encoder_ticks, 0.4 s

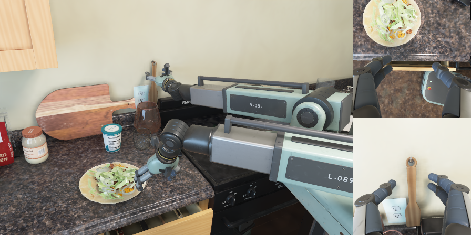R joints 58 78 138 61 25 31, 384 -874 276, 18 -98 1, -98 -18 0, 67, tips 0 -43 146, 12 41 147, -12 42 147. L joints -37 86 114 17 -67 43, 501 -256 132, 11 -42 -90, -98 -17 -4, 85, tips 0 52 145, 12 -51 147, -12 -50 146. Torso joints 715. Camera 640 440 707, -24 -86 -45, -97 25 5
2707,2940,138,2747,2330,2399,67,0,-43,146,12,41,147,-12,42,147,1623,3031,114,2238,1290,2534,85,0,52,145,12,-51,147,-12,-50,146,715

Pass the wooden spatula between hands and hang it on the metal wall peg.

2674,2936,72,2777,2362,2374,80,0,-49,145,12,48,146,-12,48,147,1623,3031,114,2238,1290,2534,86,0,52,145,12,-51,147,-12,-51,146,715
